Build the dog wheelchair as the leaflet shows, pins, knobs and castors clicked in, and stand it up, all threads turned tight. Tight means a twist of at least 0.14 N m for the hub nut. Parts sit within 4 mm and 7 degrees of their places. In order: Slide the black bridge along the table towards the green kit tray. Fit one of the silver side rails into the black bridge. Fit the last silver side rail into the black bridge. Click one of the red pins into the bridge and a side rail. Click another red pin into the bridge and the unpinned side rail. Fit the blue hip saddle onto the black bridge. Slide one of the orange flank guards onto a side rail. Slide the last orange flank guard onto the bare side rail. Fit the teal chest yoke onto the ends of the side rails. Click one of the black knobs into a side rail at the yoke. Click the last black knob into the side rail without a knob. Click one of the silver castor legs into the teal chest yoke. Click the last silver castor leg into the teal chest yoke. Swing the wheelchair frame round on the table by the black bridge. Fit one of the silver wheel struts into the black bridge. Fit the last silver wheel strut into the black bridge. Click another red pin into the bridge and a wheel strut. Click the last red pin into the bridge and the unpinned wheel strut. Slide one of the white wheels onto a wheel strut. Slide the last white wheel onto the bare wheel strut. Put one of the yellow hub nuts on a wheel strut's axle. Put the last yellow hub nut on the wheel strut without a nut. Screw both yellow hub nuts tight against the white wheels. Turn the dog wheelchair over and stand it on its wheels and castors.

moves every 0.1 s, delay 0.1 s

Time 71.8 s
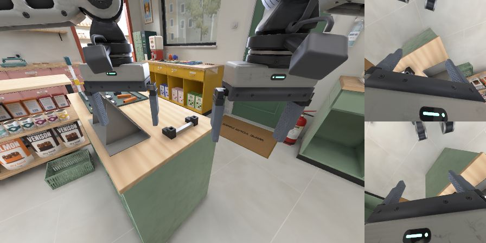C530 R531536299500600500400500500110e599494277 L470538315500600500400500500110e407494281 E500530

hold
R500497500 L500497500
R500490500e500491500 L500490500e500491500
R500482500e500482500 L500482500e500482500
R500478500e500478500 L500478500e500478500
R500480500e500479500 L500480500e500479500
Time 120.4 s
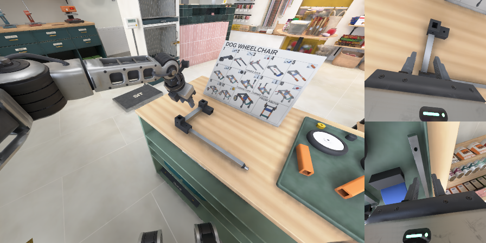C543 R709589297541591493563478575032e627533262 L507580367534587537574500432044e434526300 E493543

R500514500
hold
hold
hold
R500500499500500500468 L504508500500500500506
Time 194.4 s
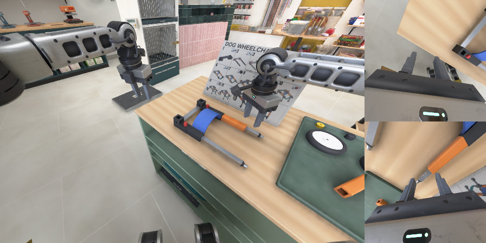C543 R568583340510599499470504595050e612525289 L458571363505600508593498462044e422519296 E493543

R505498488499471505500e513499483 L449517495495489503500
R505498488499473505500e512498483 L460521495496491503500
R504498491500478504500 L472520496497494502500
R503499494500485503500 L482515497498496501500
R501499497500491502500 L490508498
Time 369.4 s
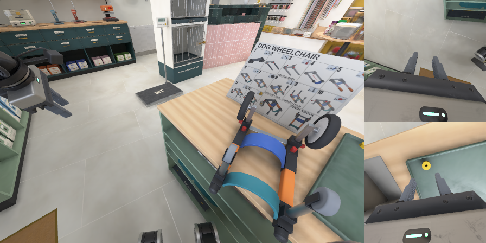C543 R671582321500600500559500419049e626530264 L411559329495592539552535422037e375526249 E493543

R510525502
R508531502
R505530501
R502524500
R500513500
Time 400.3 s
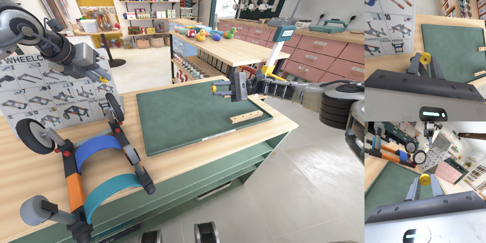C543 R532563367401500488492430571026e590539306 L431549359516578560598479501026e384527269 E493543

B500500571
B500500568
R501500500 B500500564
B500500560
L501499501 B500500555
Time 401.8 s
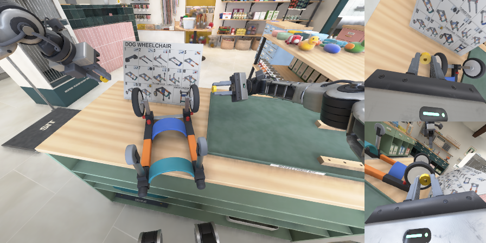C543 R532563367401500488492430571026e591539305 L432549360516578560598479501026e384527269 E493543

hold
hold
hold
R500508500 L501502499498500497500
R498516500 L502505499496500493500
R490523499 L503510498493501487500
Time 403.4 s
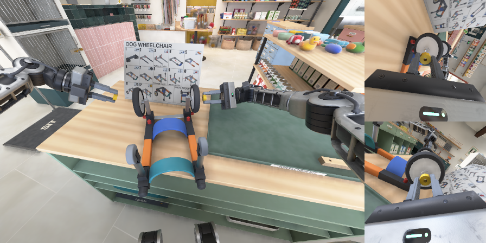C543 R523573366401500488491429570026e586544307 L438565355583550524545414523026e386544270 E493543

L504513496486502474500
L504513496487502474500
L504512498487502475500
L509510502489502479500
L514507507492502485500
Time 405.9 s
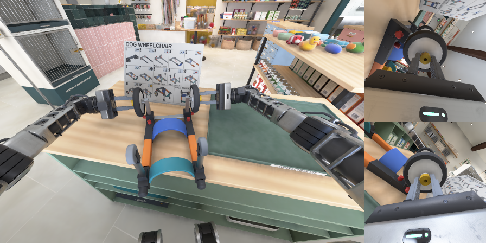C543 R518573365401500488493420560026e585559302 L452573358599500511496406533026e405561281 E493543

R499500499442500494500 L501501500558500506500
R499500500442500494500 L501501500558500507500
R499500500442500494500 L501501500558500507500
R499500500442501493500e506491501 L501501500558500507500
R499500500442501493500 L501501500558500507500
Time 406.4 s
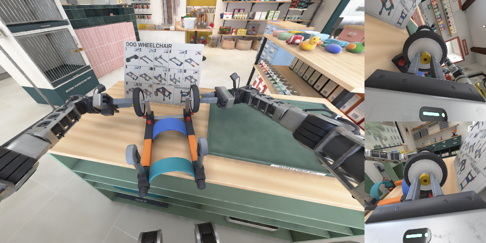C543 R518573365401499489489515598026e586557303 L452573358599500511508426433026e406564280 E493543

R499500500442500494500 L501501500558500507500
R499501500442500494500 L501501500558500507500
R499500500442500494500 L501501501558500507500
R499500500442500493500 L501501501557500507500
R499500500442500493500 L501501501557500507500
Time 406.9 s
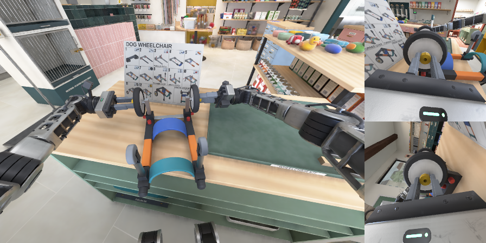C543 R518573365401500489495590543026e588554303 L452573358599500512512515402026e408566280 E493543

R499500500442500493500e501490502 L501501500558500507500
R499500500442500494500 L501501500558500507500
R500500500457500495500 L499501500543500505500
R503500500480500498500 L497501500520500503500
R504500500 L496501500
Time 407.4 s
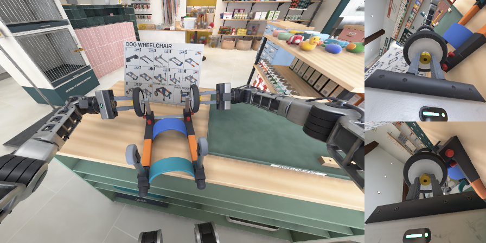C543 R518573365401501489507584446026e588550304 L452573358599500512505592461026e409568280 E493543

hold
hold
R502499501504500500511 L498500500496500500511
R501500501524500502500 L499500500476500497500
R499501500546499504500 L500499500454500494500
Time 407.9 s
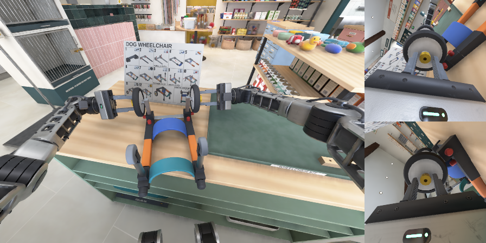C543 R519573365401501489506586449037e589550304 L452573357599500512505590457037e409568280 E493543

R498501499556499506500 L501500500444500493500
R499500500558499506500e499504499 L500499500443500493500
R500500500558499506500 L500500500442500493500
R500500500558500507500 L500500500442500493500
R499501500558500507500 L500500500442500493500
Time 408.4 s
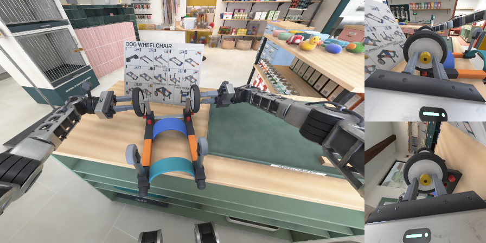C543 R518573365401501489495588548037e588553304 L452573358599500512512508401037e408567280 E493543

R500500500558500506500 L500499500442500493500
R500500500558499506500 L500500500442500493500
R500500500558499507500e498503498 L500500500442500493500
R500500500558500507500 L500500500442500493500
R500499500558500506500 L500500500442500493500
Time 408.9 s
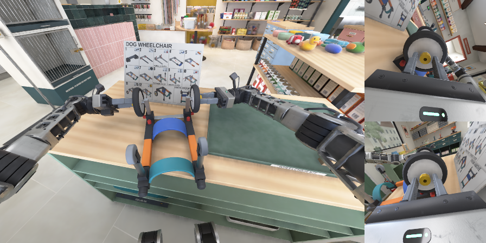C543 R518573365401501489489499599037e587557303 L452573357599500512507416446037e406565279 E493543

R500500500558500506500 L500500500442500493500
R500500500558499506500 L500500500443500493500e494491503
R500500500558499506500 L500500500443500493500
R500500500553499506500 L499500500446500494500
R500501500534500504500 L500500500466501496500
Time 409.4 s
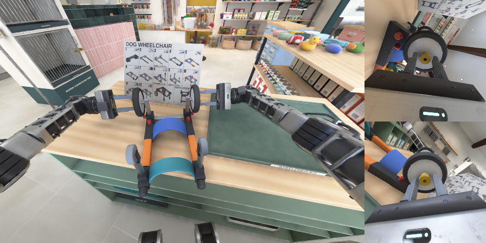C543 R518573365401501489494411546037e586560302 L452573357599500512494412547037e403561280 E493543

L500500500487500499500
hold
hold
R500499500476500498483 L500500500524500503483
R500500500452500495500e503492502 L500500500548500505500
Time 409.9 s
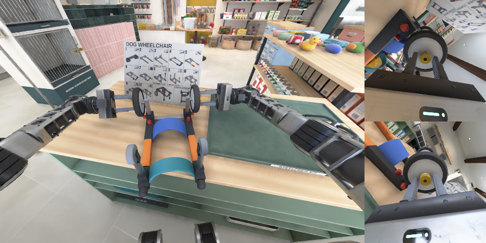C543 R518573365401501489496404527037e586561301 L452573357599500512492424564037e403560280 E493543

R500500500443500494500 L501501500558501507500
R500500500442500493500 L500500500558500507500
R500500500442500493500 L500501500558500507500
R500500500442500493492 L500501500558500507500
R500500500442501494500 L500501500558500507490
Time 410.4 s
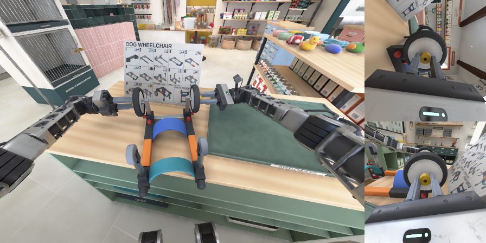C543 R518573365401501489489481597026e587558302 L452573357599500512505408462027e405563280 E493543

R500500500442501493500 L500501500558500507500
R500500500442500493500e502491503 L500500500558500507500
R500500500442500493500 L500500500558500507500
R501500500442500493500 L500500500558500507500
R501500500442500493500 L500500501558500507500
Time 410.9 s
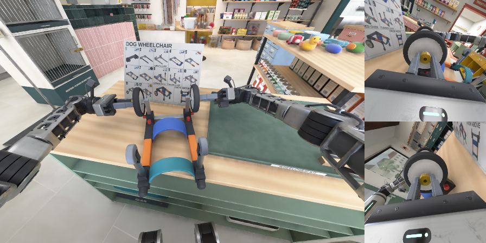C543 R518573365401501488493577563026e588554303 L452573357599499512512491401027e407565280 E493543

R501500501442501493500 L500500501558500507500
R501501500442501493500 L500500500558500507500
R501501500442500493500e500490503 L500500500558500507500
R501501500446500493500 L500500500554500507500
R501501501466500495500 L500501500534500504500
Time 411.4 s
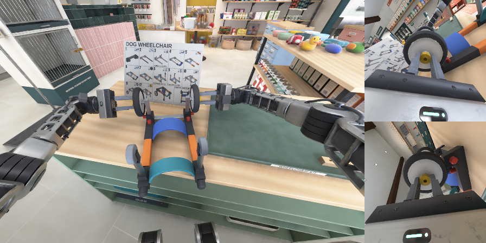C543 R518573365401499488504592462026e588551304 L452573358599500512507583445027e409567280 E493543

R501501500488500497500
L500501500502500501500
hold
hold
R501501500524500502511 L500501500476500498510
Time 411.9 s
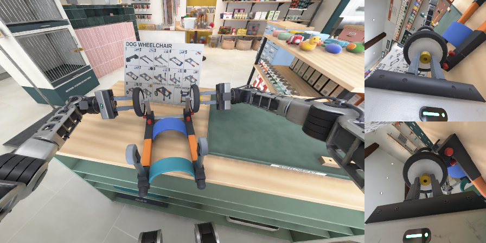C543 R518573365401500489506583444026e588550305 L452573358599499512505593463027e410568280 E493543

R501501501548500504500 L500500500452500495500
R500500501557500505500 L500498500442500494500
R499499500558499506500 L500499500442500494500
R499500499558499507500 L499500500442500493500
R500500500558500507500e500504498 L500500500442499493500
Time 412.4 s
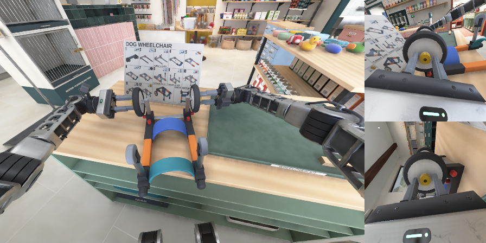C543 R518573365401501488498596528037e588552304 L452573357599500512511530405037e408566280 E493543

R500500500558500506500 L500500500442500493500
R500499500558500506500 L500500500442500493500
R500501500558499506500 L500500501442500493500
R500500500558499507500 L500500500442500494500
R500500500558500507500 L500500500442500494500
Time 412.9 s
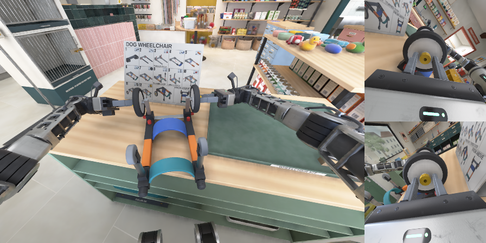C543 R518573365401501489489520597037e588556303 L452573358599500512508430429037e406565280 E493543

R500500500558500507500 L500500500443500493500
R500500500558500506500e500504499 L500500500443500493500
R500500500557499506500 L499500500442500493500
R500499500558499506500 L500500500442500494500
R500500500554500506500 L500500500446500494500
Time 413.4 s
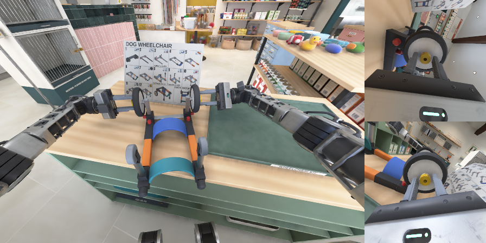C543 R518573365401501489492423564037e587559302 L452573357599500512497404528037e404562280 E493543

R500501500534500504500 L500500500466500496500
R500500500 L500500500487500499500
R500500500502500500500 L500500500498500500500
hold
R500500500
R500500500496500500484 L500500500504500500484
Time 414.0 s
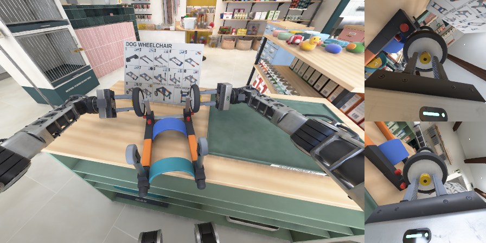C543 R518573365401501489496404527037e586561301 L452573358599500512492424564037e404561280 E493543

R500500500476500498500 L500500500524500503500
R500500500454500495500 L500501500545500506500
R500500500444500494500 L500500500556500507500
R500500500442500493500e503491502 L500500500558500507500
R500500500442500493500 L500500500558500507500
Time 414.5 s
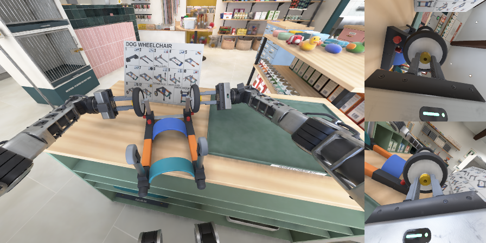C543 R518573365401500489492433574027e586560302 L452573358599500512499401514026e404562280 E493543

R500500500442501493490 L500501500558500507490
R500500500442501494500 L500500500558500507500
R500500500442500494500 L500500500558500507500
R500500500442500493500e501491503 L500500500558500507500
R500500500442500493500 L500500500558500507500
